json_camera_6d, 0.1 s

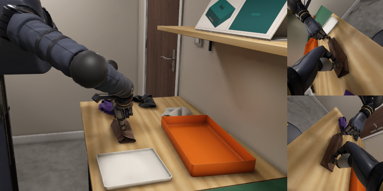R -88 129 1162, 12 94 31, -23 -28 93, 0, tips 15 41 125, 18 54 126, 6 45 63, -11 43 56, -22 42 51. L -130 77 1334, 12 94 31, -23 -28 93, 0, tips 14 -44 125, 16 -57 126, 7 -45 63, -10 -43 56, -22 -42 51. Base. Camera 520, 2 -96 -28
{"right": {"position": [-0.088, 0.129, 1.162], "rotation": [-0.966, 0.179, -0.185, -0.230, -0.280, 0.932], "gripper": 0.000, "thumb": [0.015, 0.041, 0.125], "index": [0.018, 0.054, 0.126], "middle": [0.006, 0.045, 0.063], "ring": [-0.011, 0.043, 0.056], "little": [-0.022, 0.042, 0.051]}, "left": {"position": [-0.130, 0.077, 1.334], "rotation": [-0.965, 0.183, -0.188, -0.234, -0.277, 0.932], "gripper": 0.000, "thumb": [0.014, -0.044, 0.125], "index": [0.016, -0.057, 0.126], "middle": [0.007, -0.045, 0.063], "ring": [-0.010, -0.043, 0.056], "little": [-0.022, -0.042, 0.051]}, "base": [0.000, 0.000, 0.000]}

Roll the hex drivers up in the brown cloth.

{"right": {"position": [-0.080, 0.121, 1.162], "rotation": [-0.966, 0.179, -0.185, -0.230, -0.281, 0.932], "gripper": 0.000, "thumb": [0.016, 0.053, 0.121], "index": [0.019, 0.041, 0.121], "middle": [0.006, 0.044, 0.063], "ring": [-0.011, 0.043, 0.055], "little": [-0.022, 0.042, 0.051]}, "left": {"position": [-0.121, 0.069, 1.334], "rotation": [-0.965, 0.184, -0.188, -0.235, -0.277, 0.932], "gripper": 0.000, "thumb": [0.018, -0.066, 0.116], "index": [0.021, -0.034, 0.117], "middle": [0.007, -0.045, 0.063], "ring": [-0.010, -0.043, 0.056], "little": [-0.021, -0.041, 0.051]}, "base": [0.000, 0.000, 0.000]}
